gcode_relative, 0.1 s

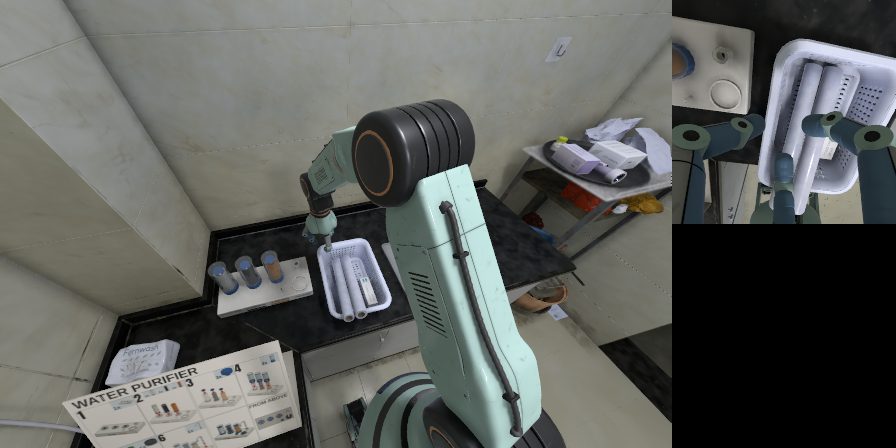R 510 104 220, 1 -2 -100, -37 -93 1, 36, tips 0 -27 145, 23 13 145, -22 13 145. Base. Head -16 48. Camera 46 189 827, 65 -18 -74, -27 -96 0

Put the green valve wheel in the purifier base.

G91 G1 X-2.2 Y-26.1 Z-4.1 A-0.2 B0.1 C3.3 S32.2
